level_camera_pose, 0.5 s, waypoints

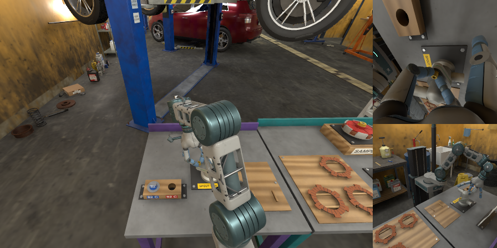R 56 594 488, 26 91 -31, 76 0 65, 9, tips 0 -15 157, 111 0 148, 0 14 156, -111 0 148. Base. Camera 1557, 0 61 79, 100 0 0
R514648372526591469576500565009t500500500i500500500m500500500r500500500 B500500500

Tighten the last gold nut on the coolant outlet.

R514648372533592479553500585019t500496500i503500498m500506501r496500498
